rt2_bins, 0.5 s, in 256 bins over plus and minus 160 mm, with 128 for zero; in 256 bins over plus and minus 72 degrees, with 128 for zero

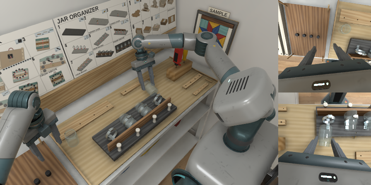R 619 -254 101, -35 6 -93, 16 99 0, 57. L 564 355 185, 0 0 -100, 26 -97 0, 77. Base. Camera 13 413 887, 52 -51 -68, -70 -71 0

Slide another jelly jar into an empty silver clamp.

0 115 141 108 129 138 139 161 128 129 128 128 128 128 102 128 128 128
